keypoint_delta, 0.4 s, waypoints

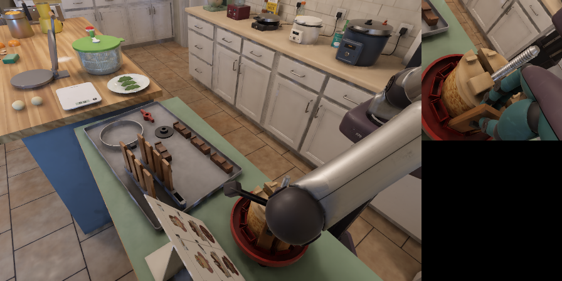R 165 492 281, 0 100 0, 46 0 89, 7, tips 15 34 125, 24 56 126, 7 57 125, -10 43 56, -22 42 51. Base. Camera 1536, 2 66 75, 100 -4 0

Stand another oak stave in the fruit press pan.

R500501500492500484508499515t500491500i501513500m500509500r500498504l500499504
